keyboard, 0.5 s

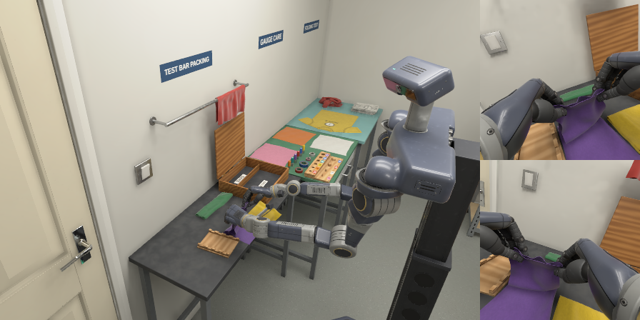R 36 928 1261, -61 77 -19, -75 -49 44, 0, tips 14 42 125, 20 54 126, 2 49 127, -12 47 122, -28 49 109. L -13 929 1177, -14 77 62, 75 49 -44, 0, tips 15 -41 125, 20 -54 126, 4 -51 127, -13 -47 122, -28 -49 109. Base. Camera 1831, 1 48 88, 100 -1 0

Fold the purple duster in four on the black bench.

R> d19 f22 s10 i2 j3 L> d20 f21 s11 i2 j3
